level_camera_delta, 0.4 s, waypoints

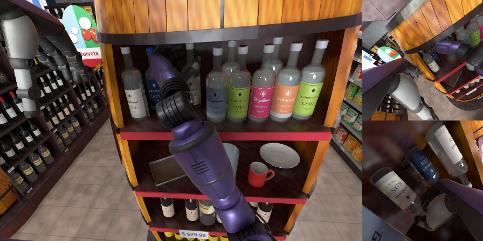R 14 199 763, 56 -24 79, -82 0 58, 43, tips 26 47 218, 37 116 219, 7 116 219, -22 118 213, -48 121 191. L -323 164 446, -1 100 1, -10 0 -100, 168, tips 26 19 216, 37 -182 218, 7 -183 219, -22 -184 213, -49 -181 180. Camera 779, -4 54 84, 100 8 0

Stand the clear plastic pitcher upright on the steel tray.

R503501499500500500468t500511499i500493500m500494499r500487500l500487500 L500500500
